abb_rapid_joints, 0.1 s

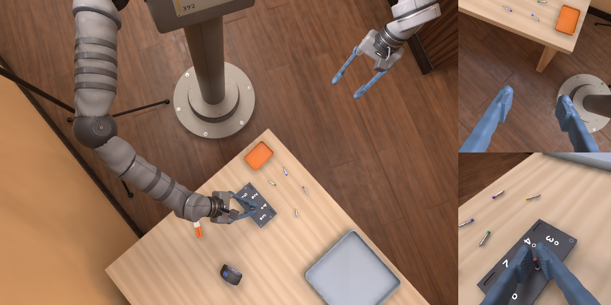R joints 88 23 -128 64 -6 30 -102, 702 -46 44, 30 73 -62, 93 -38 0, 4. L joints 42 78 -27 124 129 -102 18, 441 328 246, 24 -34 -91, -82 -57 0, 60. Camera 637 -111 1053, -14 5 -99, 32 95 0
T_ROB_R: MoveAbsJ [87.6,23.3,-127.9,63.6,-5.9,30.0,-101.8], vmax, fine, tool0;
T_ROB_R: g_MoveTo 4.3;
T_ROB_L: MoveAbsJ [42.2,77.7,-26.7,123.5,128.8,-101.7,18.1], vmax, fine, tool0;
T_ROB_L: g_MoveTo 60.0;

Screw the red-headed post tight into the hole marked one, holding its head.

T_ROB_R: MoveAbsJ [91.0,25.4,-129.7,80.2,6.7,-3.3,-83.7], vmax, fine, tool0;
T_ROB_R: g_MoveTo 0.0;
T_ROB_L: MoveAbsJ [42.2,77.7,-26.7,123.4,128.8,-101.7,18.1], vmax, fine, tool0;
